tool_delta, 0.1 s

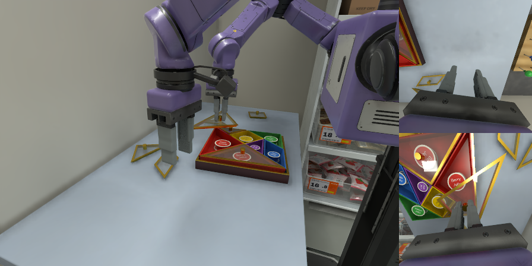R 73 246 702, 0 100 0, -98 0 21, 13. L -39 202 373, 0 100 0, -52 0 -86, 41. Base. Camera 355, 1 40 92, 100 -1 0

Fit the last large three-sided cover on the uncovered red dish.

R538486518500500468487 L500500500 B500500500
